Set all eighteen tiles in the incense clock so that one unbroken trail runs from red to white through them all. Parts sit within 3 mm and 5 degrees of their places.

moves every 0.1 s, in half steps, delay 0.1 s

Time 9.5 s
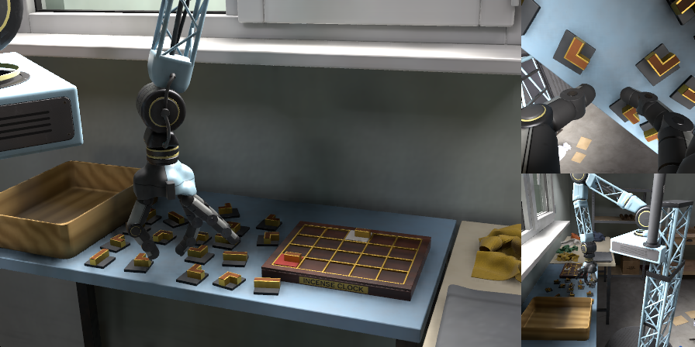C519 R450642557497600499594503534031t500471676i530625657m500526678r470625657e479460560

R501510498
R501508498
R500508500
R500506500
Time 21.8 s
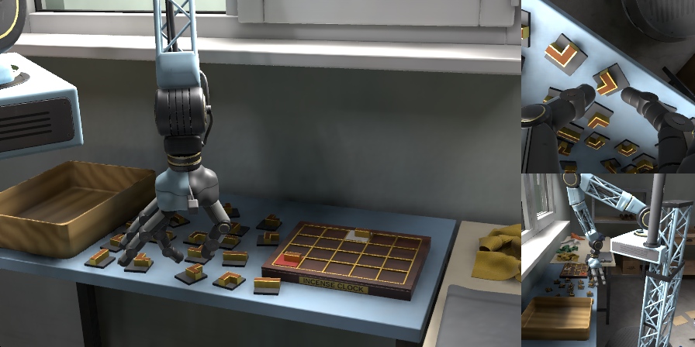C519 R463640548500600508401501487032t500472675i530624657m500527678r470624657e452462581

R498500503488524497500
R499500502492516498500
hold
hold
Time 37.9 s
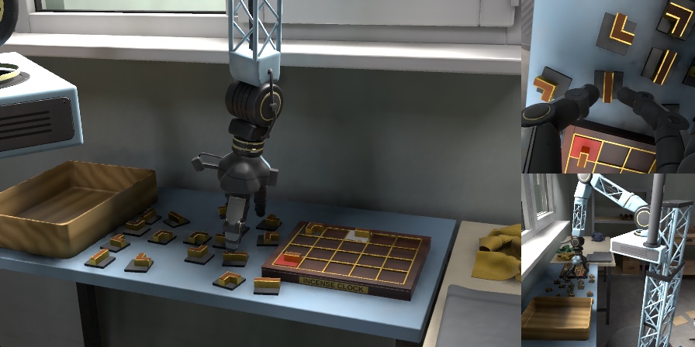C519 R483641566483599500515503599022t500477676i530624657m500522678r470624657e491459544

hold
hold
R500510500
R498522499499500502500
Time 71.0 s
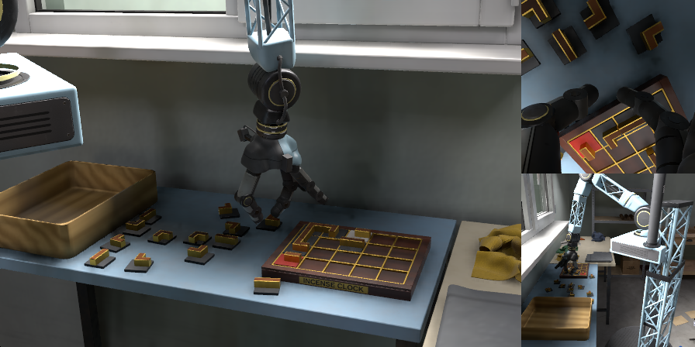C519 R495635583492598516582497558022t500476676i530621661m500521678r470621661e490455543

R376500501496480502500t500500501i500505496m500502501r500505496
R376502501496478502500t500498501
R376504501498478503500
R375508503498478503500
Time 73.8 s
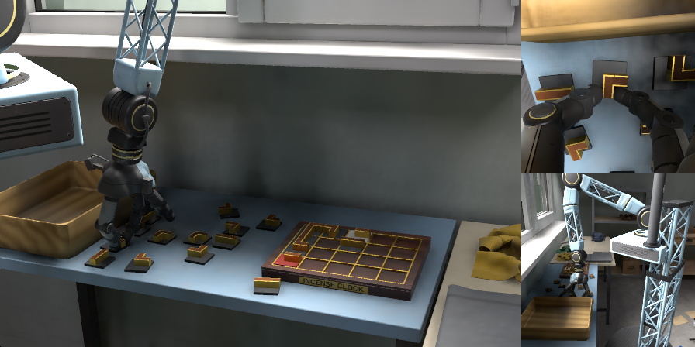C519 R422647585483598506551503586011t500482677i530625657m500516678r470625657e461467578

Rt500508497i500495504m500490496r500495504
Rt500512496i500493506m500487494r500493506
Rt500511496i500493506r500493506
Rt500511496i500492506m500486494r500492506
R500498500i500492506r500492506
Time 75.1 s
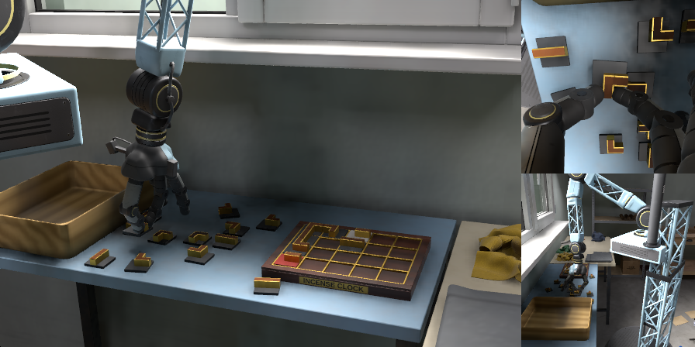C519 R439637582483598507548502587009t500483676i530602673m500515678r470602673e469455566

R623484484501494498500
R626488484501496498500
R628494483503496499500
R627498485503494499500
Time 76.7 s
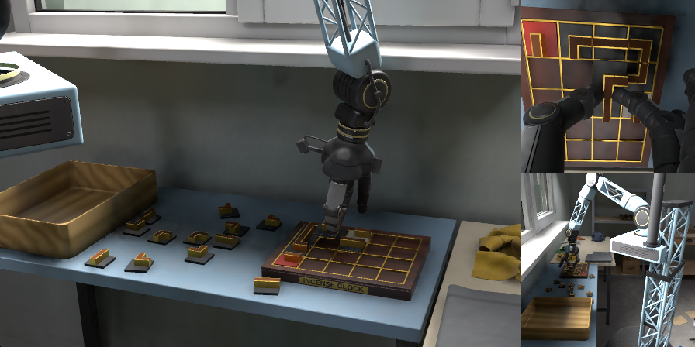C519 R533636570484598508536498593009t500483676i530599675m500515678r470599675e505465526

hold
hold
R500502500498498499500
R499506502497496498500
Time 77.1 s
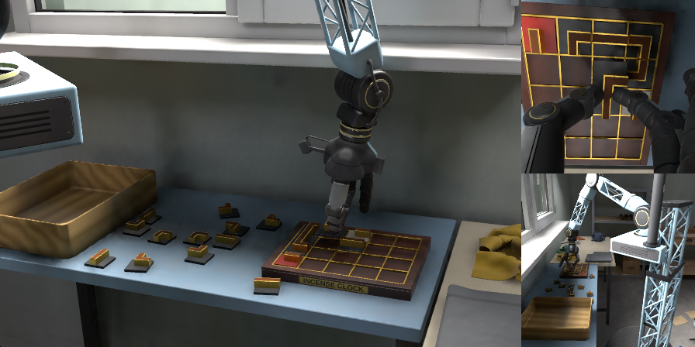C519 R534635570485598508536498593009t500483676i530599675m500515678r470599675e505465526

R496512502
R496516502497498501500
R498518499
R500520500
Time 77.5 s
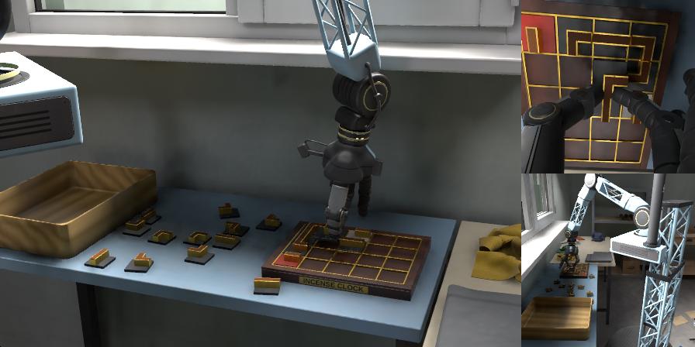C519 R534638570485599506534499594009t500483676i530599675m500515678r470599675e505467528

R500518500
R500512500
R500508500
hold
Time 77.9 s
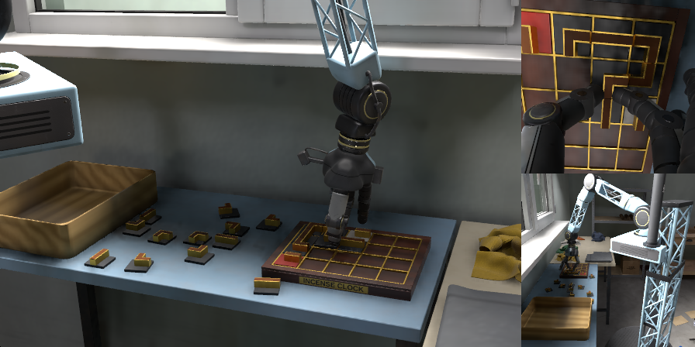C519 R534642570485599506534500594009t500483676i530599675m500515678r470599675e506470529

R501502498
hold
R503500499
R503500499t500508497m500489496
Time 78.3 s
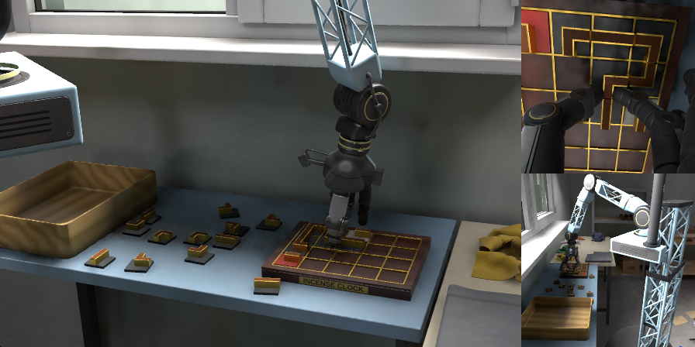C519 R534642570485599506534500594009t500483676i530599675m500515678r470599675e506471529

Rt500503499m500496499
Rt500499500m500501500
hold
Rt500499500
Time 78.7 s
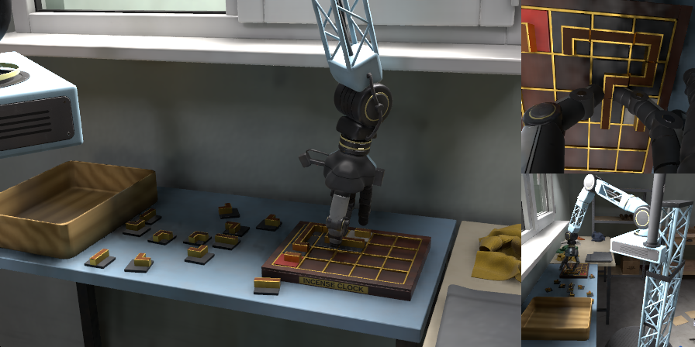C519 R534642570485599506534500594010t500482676i530599675m500516678r470599675e507471529

Rt500499500m500500499
Rt500497500m500502500
Rt500494500i500509495m500505500r500509495
Rt500495500i500515491r500515491
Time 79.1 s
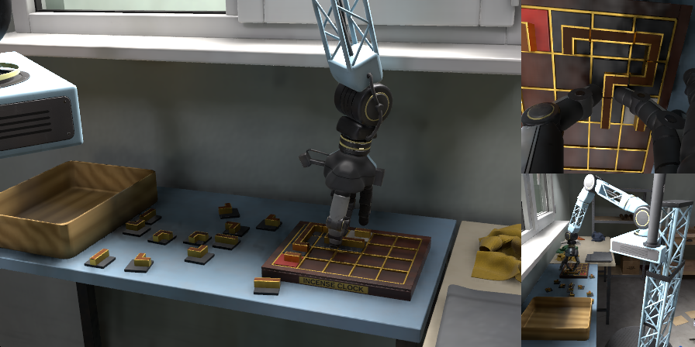C519 R534642570485599506534500594014t500480676i530599675m500518678r470599675e507471529

Rt500497500i500519487m500503500r500519487
Ri500516488r500516488
Rr500510492
Ri500508494r500508494
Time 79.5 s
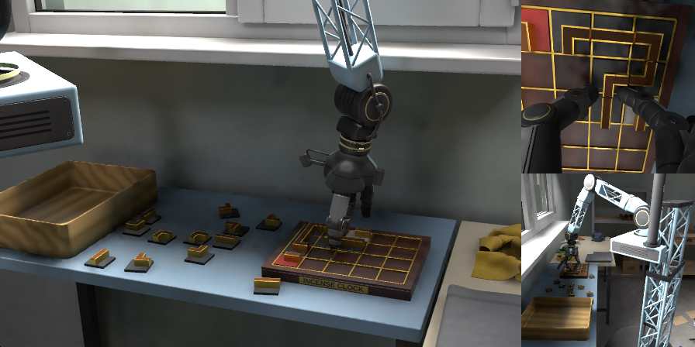C519 R534642570485599506534500594022t500476676i530618662m500521678r470618662e507471529

Ri500505496r500505496
hold
R500498500
R500486500
R494472499
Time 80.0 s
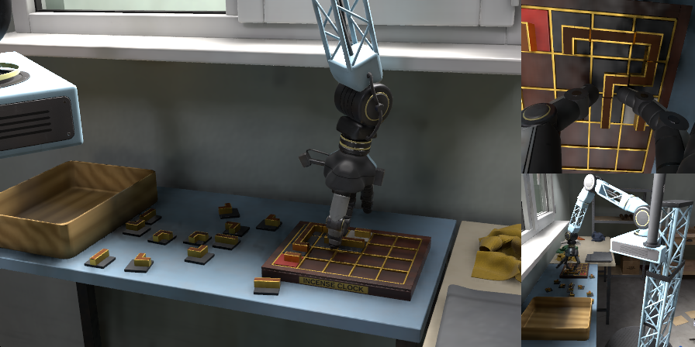C519 R534642570485599506534500594022t500476676i530624657m500521678r470624657e507471529

R468468500
R437474500499500497500t500499500m500501500
R401484499498500496500t500495500m500505500
R377490500496502495500t500492500m500508500
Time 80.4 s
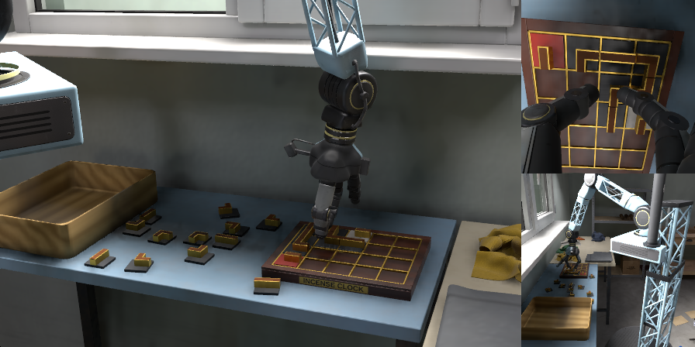C519 R525636570486599506534500594022t500476676i530624657m500522678r470624657e503464530

R366492500496502495500t500489500m500511500
R364494499498500496500t500488500m500512500
R366496500498500496500t500490500m500510500
R367498498497500498500
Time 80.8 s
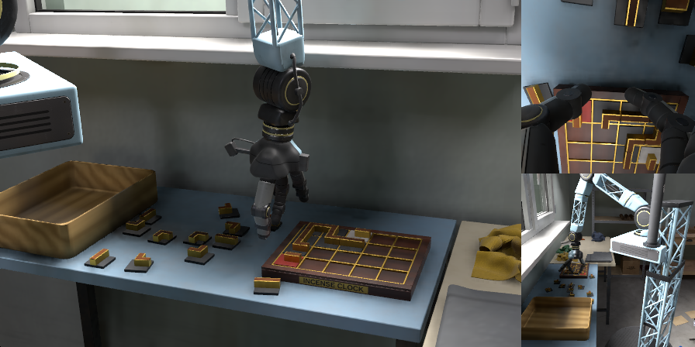C519 R497635569490599504535500594045t500465676i530624657m500533678r470624657e491454541

R366498500495500497500
R366500500496500495500
R366502500498500496500
R364504499497502498500
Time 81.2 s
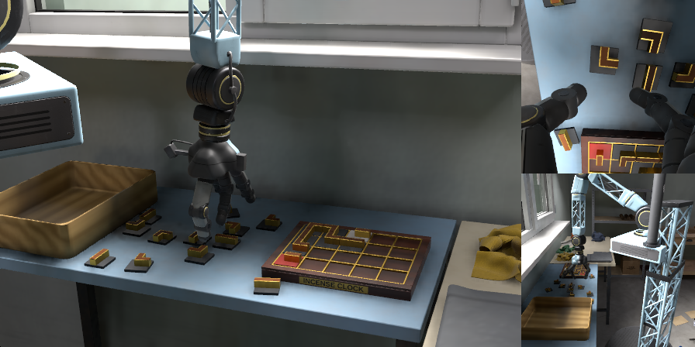C519 R468635569493600502536501593054t500460676i530624657m500538678r470624657e475450556

R366508500497502498500
R366514500496500495500
R368518499496500495500
R374520500498500496500e400526567
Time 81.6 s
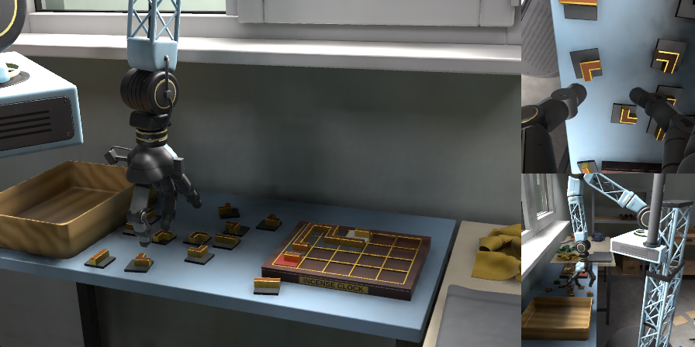C519 R440637569496600499537502593054t500460676i530624657m500538678r470624657e455452573

R390520498
R409518497498500499500
R433512500498500499500
R456508500498500499500
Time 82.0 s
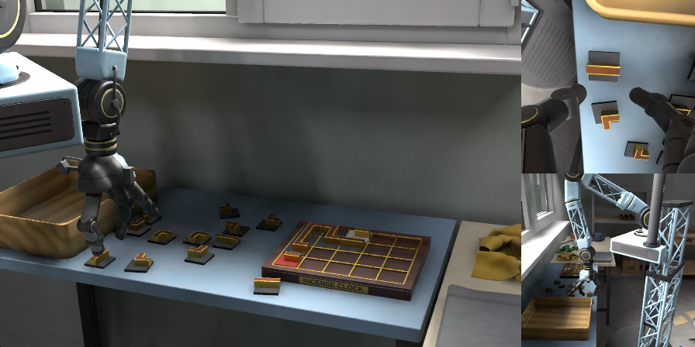C519 R417641569498600498537502593055t500460676i530624657m500538678r470624657e436457585

R479504499
hold
R500498500
hold
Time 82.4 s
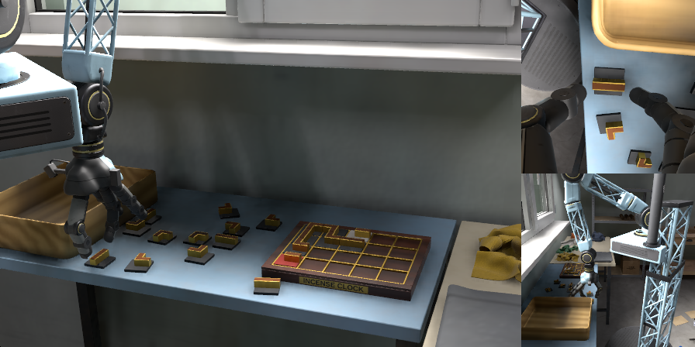C519 R413642569499600498537503593055t500460676i530624657m500538678r470624657e429459588

hold
hold
R500510500
R500520500
R502526501
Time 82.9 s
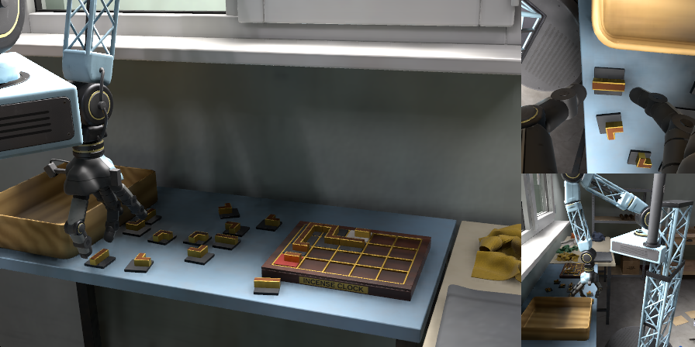C519 R413642569499600498537503593055t500460676i530624657m500538678r470624657e430459588

R501526498501500498500
R501518498
R500510500t500503500m500498500
R500504500t500506500m500495500
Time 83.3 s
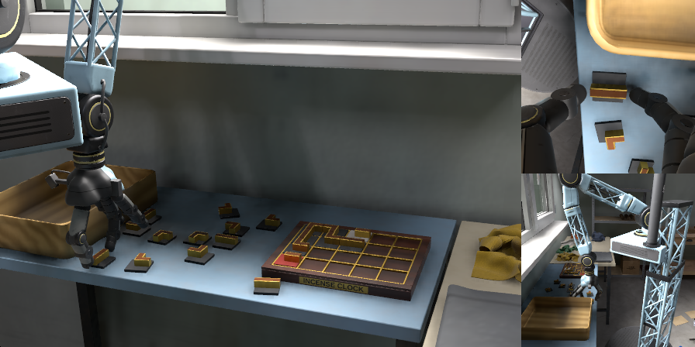C519 R414647569499600498537502593055t500460676i530624657m500538678r470624657e430465590

R500502500500498500500
R500500500500500500500t500506499m500495500
Rt500506499m500495500
Rt500503499m500497499
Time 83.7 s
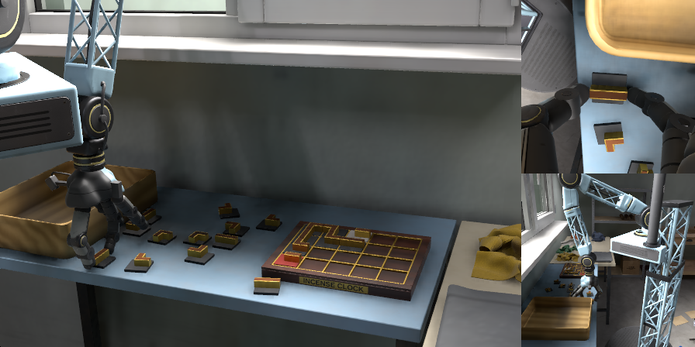C519 R413648569500600498536502593046t500465676i530624657m500534678r470624657e430466591

Rt500506499i500498502m500491498r500498502
Rt500509498i500494505m500486496r500494505
Rt500510497i500490508m500484495r500490508
Rt500511497i500491507m500484496r500491507
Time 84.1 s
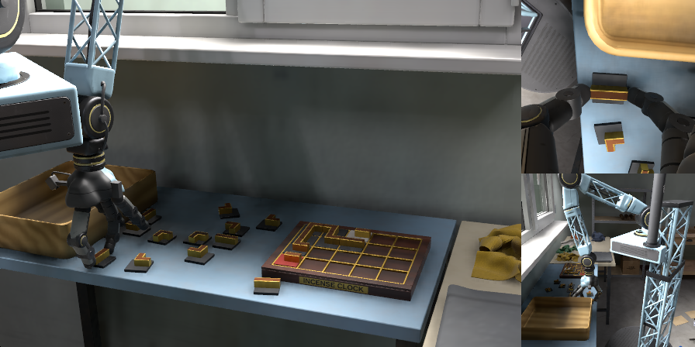C519 R414648569500600498537502593043t500466676i530623659m500533678r470623659e431466591

Ri500492506r500492506
R500498500i500492505r500492505
R500486500i500492505r500492505
R505472499i500492505r500492505
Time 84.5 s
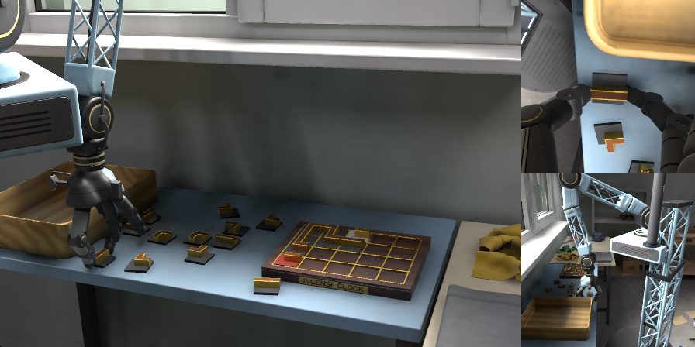C519 R414648569500600498537502593042t500467676i530612667m500533678r470612667e430466591

R526464495i500492505r500492505
R557462490i500492505r500492505
R592468485
R617476483
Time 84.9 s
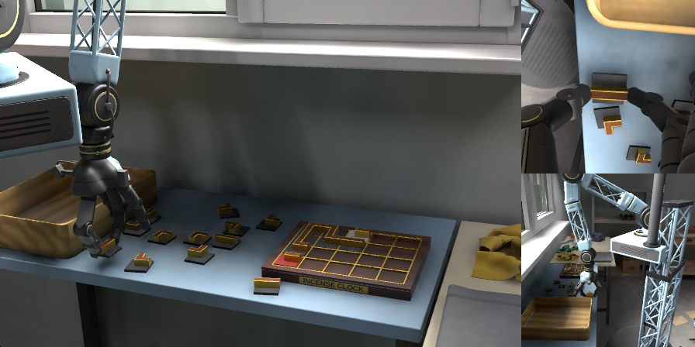C519 R419641568500600498537502593042t500467676i530602673m500533678r470602673e434458586

R630482481
R632482480
R633484479
R632486480
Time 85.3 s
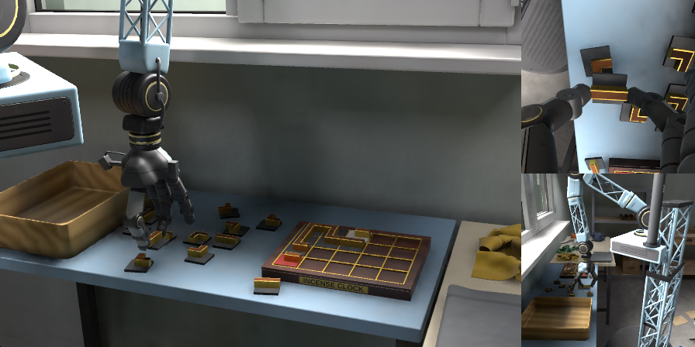C519 R446637564499600498537502593042t500467676i530599675m500533678r470599675e454452573

R632492480
R631496479
R631498479
R632498480
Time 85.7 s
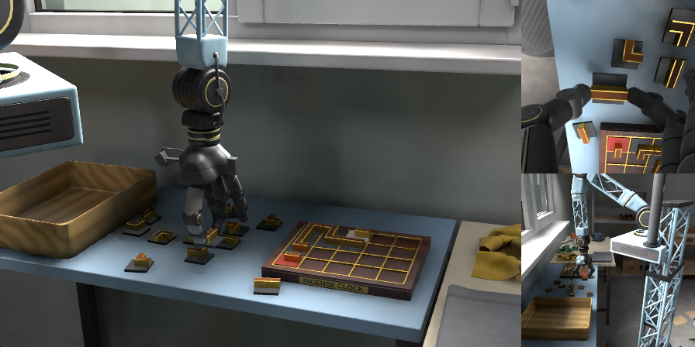C519 R474635560499600498537502593042t500467676i530599675m500533678r470599675e471450559

R632500480
R632500480501500498500
R631500479
R632500480
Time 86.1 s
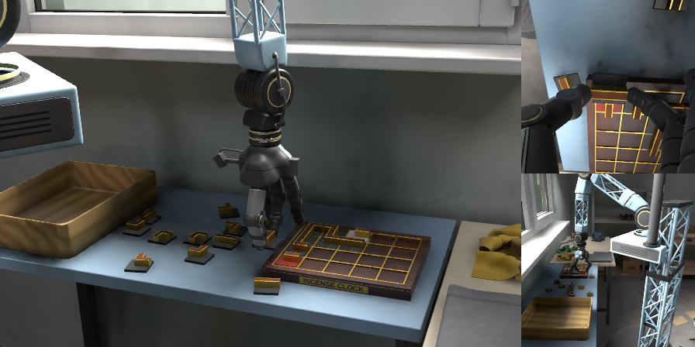C519 R502635556499600498537502593042t500467676i530599675m500533678r470599675e485452545

R632502480
R632504480
R631506479e546536457
R628506480
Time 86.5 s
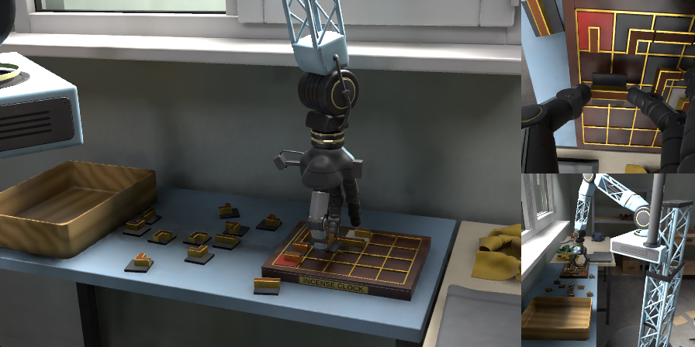C519 R530635551499600498537502593042t500467676i530599675m500533678r470599675e497457533

R612504483
R591502487
R563502491
R538502495
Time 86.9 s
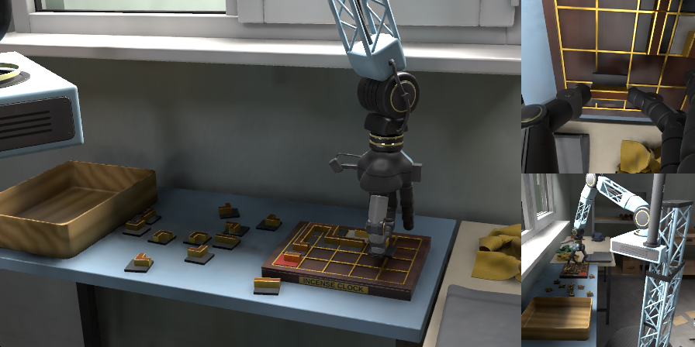C519 R555636547499600498537502593042t500467676i530599675m500533678r470599675e506465525

R518500497
hold
R500500500
hold
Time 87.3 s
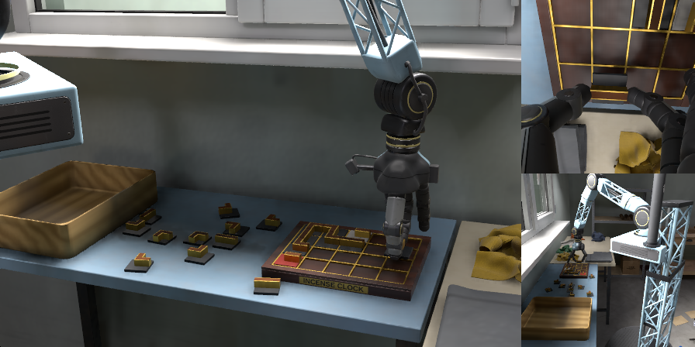C519 R560637547499600498537502593042t500467676i530599675m500533678r470599675e507467524

hold
R499506497
R498516496498500499500
R498524496
R498526499
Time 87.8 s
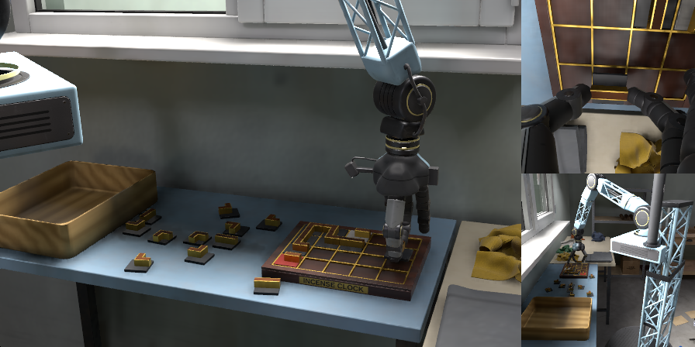C519 R560638546500600498537502593042t500467676i530599675m500533678r470599675e508468524

R500520500
R500514500
R500510500
R501508498t500507498m500488497
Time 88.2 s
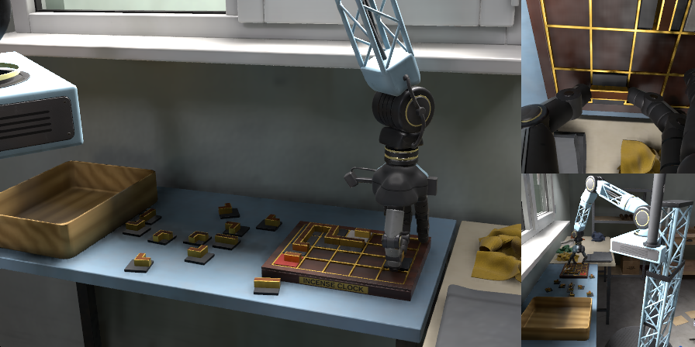C519 R559643546500600497537503593042t500467676i530599675m500533678r470599675e509472525

Rt500503499m500496499
Rt500499500m500501500
hold
R500504500t500499500m500501500
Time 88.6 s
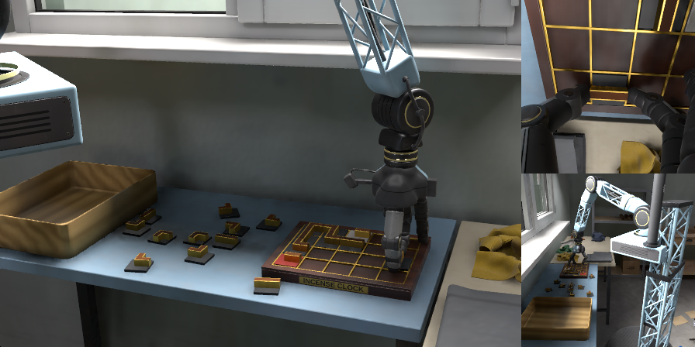C519 R559643546500600497537502593044t500466676i530599675m500534678r470599675e509472525

Rt500499500
Rt500497500m500503500
Rt500493500i500508495m500505500r500506496
Rt500494500i500515491r500518489
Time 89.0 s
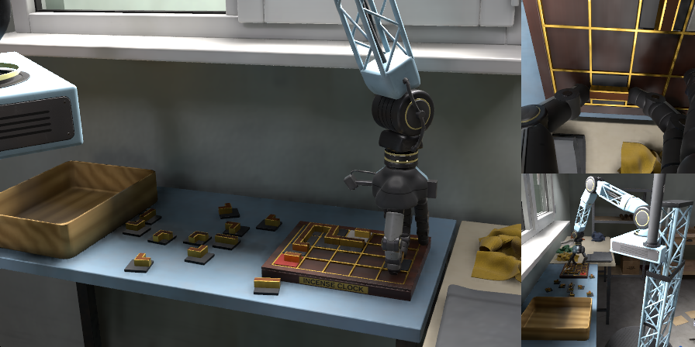C519 R560644546500600497537502593047t500465676i530599675m500535678r470599675e509473525

Rt500496500i500516490m500502500
Ri500514490r500515489
Ri500508494r500510492
Ri500505496r500509492
